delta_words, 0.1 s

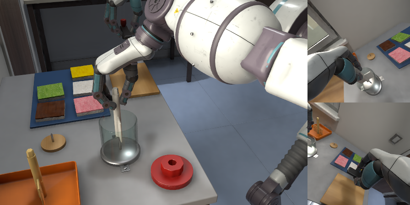R -94 372 983, 0 100 1, -97 0 -25, 21, tips 22 36 153, 30 78 155, 6 79 154. L -92 421 643, -4 100 2, 96 4 26, 7, tips 21 -44 153, 30 -72 155, 6 -71 154. Base. Camera 599, 0 56 83, 100 0 0

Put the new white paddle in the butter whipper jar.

R right 0 close 15t501511497i500494498m500497499 L down 4 near 1 tipaway 0 close 7t502487496i500510497m500504498 B500500500
